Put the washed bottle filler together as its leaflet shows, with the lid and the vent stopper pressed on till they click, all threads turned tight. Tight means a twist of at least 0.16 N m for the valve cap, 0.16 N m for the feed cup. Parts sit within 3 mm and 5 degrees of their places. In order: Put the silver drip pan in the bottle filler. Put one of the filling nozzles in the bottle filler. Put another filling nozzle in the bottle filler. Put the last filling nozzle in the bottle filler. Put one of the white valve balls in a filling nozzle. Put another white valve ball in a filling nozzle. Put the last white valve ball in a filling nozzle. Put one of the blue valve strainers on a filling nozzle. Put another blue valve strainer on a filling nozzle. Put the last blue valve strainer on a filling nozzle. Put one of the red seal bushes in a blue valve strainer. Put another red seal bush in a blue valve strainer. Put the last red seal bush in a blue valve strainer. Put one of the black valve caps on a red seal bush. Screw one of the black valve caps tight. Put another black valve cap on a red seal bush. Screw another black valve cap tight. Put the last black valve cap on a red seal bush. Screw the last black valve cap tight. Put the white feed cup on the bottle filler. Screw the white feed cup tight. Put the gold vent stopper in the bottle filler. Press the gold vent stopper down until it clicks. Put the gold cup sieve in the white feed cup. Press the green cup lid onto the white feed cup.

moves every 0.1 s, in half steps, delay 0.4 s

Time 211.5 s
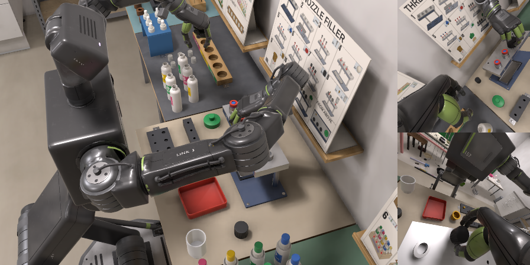C547 R523729464499600501402500481046t515516624i524577625m506577625r490541564l478539558e512675408 L486705538500600500400500507021t516478624i515428626m507457574r490459566l479461559e399686572

R499496496500392500500l501500500
R499498496500392500500e496484498
R499500499500396500500e507498483
R499498499500396500500e513502472
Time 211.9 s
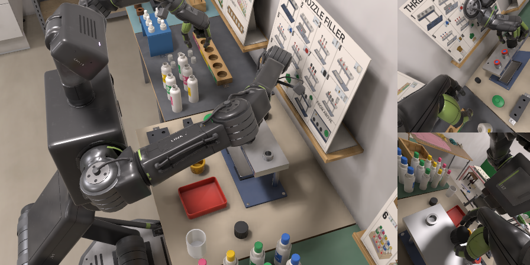C547 R523730464498600501436500423046t515516624i524577625m506577625r490541565l478539560e506670420 L486705537500600500400500507021t516478624i515428626m507457574r490459566l479461559e400687572

R499496499501394499500e499460469
R499498499501396499500e491438465
R497498497500396500500
R497498497500394503500
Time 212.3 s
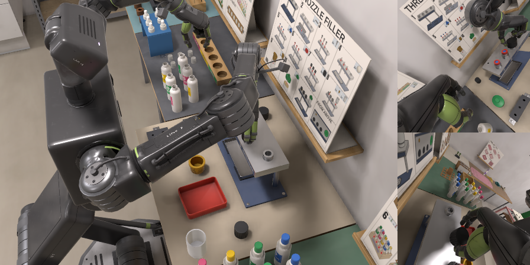C547 R523730464498600499511500401046t515516624i524577625m506577625r490541566l479539560e507668416 L486705537500600500400500507021t516478624i515428626m507457574r490459566l479461559e400686572

R499498496500394503500
R499498496501396501500
R499498499501396501500t500505500i500495500m500495500
R497498500501396501500
